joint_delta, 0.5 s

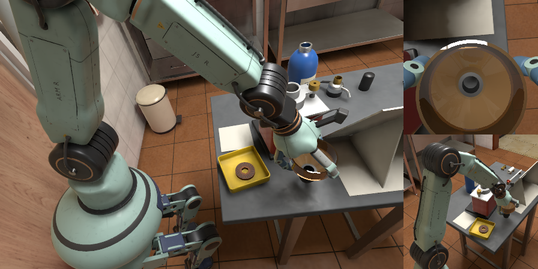R joints 29 9 120 23 15 99, 435 -242 112, 41 -21 -89, -79 -57 -23, 91, tips 0 -54 146, 46 28 147, -45 26 147. Torso joints 143. Base. Camera 150 -438 583, 15 66 -73, 89 -41 -20

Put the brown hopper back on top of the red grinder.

R478407430388659606485t500520498i472483494m528483493
